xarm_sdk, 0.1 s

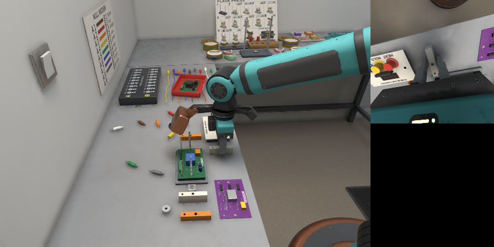R 564 -82 826, 0 0 -100, -37 93 0, 25. Base. Camera 422 576 1372, 31 -77 -56, -94 -35 -4
arm.set_servo_cartesian([563.9, -81.8, 826.2, -179.8, 0.0, -158.2])
arm.set_gripper_position(194)
base.move(0.0, 0.0, 0.0)

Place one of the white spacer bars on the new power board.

arm.set_servo_cartesian([564.2, -82.8, 826.2, -179.8, 0.0, -158.2])
arm.set_gripper_position(71)
base.move(-0.1, -0.1, 0.0)
